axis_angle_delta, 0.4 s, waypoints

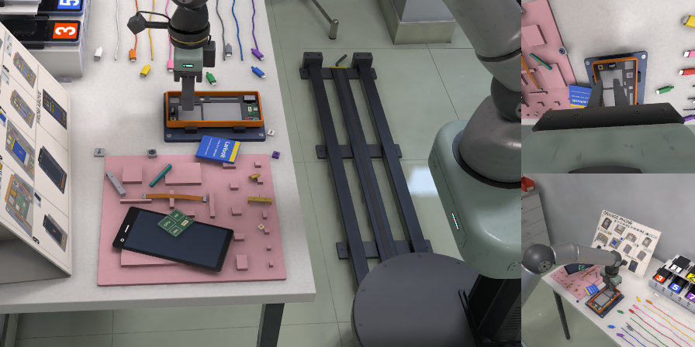R 603 -102 52, 1 10 -100, -5 -99 -10, 18. Camera 645 898 918, -13 -68 -72, -99 10 8

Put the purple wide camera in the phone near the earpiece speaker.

position: -12.9 7.6 0.1; rotation: -0.27 0.08 -0.96 14.8
